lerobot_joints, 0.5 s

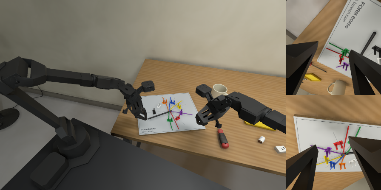R joints 56 26 76 1 58 0, 362 -12 949, 18 30 -94, -83 55 1, 40. L joints 39 -17 135 25 39 -25, 277 226 949, 17 -47 -86, 75 63 -20, 40. Camera -133 36 1511, 65 31 -69, 44 -90 0
{"right_j1.pos": 56.3, "right_j2.pos": 25.9, "right_j3.pos": 76.3, "right_j4.pos": 0.9, "right_j5.pos": 57.5, "right_j6.pos": -0.4, "right_grip.pos": 60, "left_j1.pos": 38.9, "left_j2.pos": -16.9, "left_j3.pos": 134.6, "left_j4.pos": 24.9, "left_j5.pos": 38.7, "left_j6.pos": -24.6, "left_grip.pos": 60}

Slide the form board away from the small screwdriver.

{"done": true}
